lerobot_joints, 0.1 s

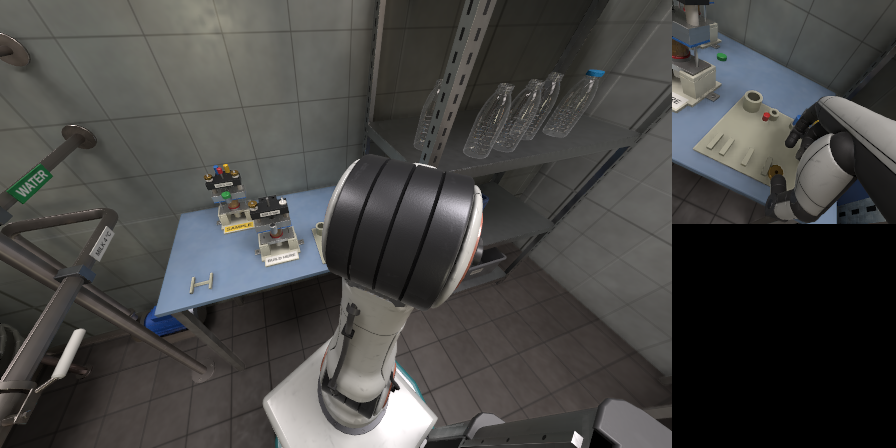R joints 67 -4 134 42 49 -92, 355 -309 853, 9 19 -98, 92 -39 1, 31, tips 23 30 157, 23 102 159, 8 62 106, -14 57 94, -30 55 84. Torso joints 391. Base. Camera 2 102 1461, 54 -46 -70, -65 -76 0
{"j1.pos": 66.7, "j2.pos": -3.7, "j3.pos": 133.9, "j4.pos": 42.0, "j5.pos": 48.8, "j6.pos": -92.4, "grip.pos": 23, "thumb_x.pos": 22.6, "thumb_y.pos": 30.2, "thumb_z.pos": 157.4, "index_x.pos": 22.7, "index_y.pos": 102.3, "index_z.pos": 159.0, "middle_x.pos": 8.3, "middle_y.pos": 62.2, "middle_z.pos": 105.7, "ring_x.pos": -13.9, "ring_y.pos": 56.8, "ring_z.pos": 93.9, "little_x.pos": -30.1, "little_y.pos": 55.3, "little_z.pos": 84.5, "t1.pos": 391.4, "forward.pos": 0.0, "left.pos": 0.0, "turn_left.pos": 0.0}

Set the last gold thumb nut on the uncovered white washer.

{"j1.pos": 67.1, "j2.pos": -1.3, "j3.pos": 135.1, "j4.pos": 45.3, "j5.pos": 46.2, "j6.pos": -95.9, "grip.pos": 22, "thumb_x.pos": 22.6, "thumb_y.pos": 30.3, "thumb_z.pos": 157.4, "index_x.pos": 22.2, "index_y.pos": 102.4, "index_z.pos": 159.1, "middle_x.pos": 8.8, "middle_y.pos": 61.8, "middle_z.pos": 105.3, "ring_x.pos": -14.0, "ring_y.pos": 57.3, "ring_z.pos": 93.5, "little_x.pos": -30.4, "little_y.pos": 55.1, "little_z.pos": 84.7, "t1.pos": 391.5, "forward.pos": 0.0, "left.pos": 0.1, "turn_left.pos": 0.0}
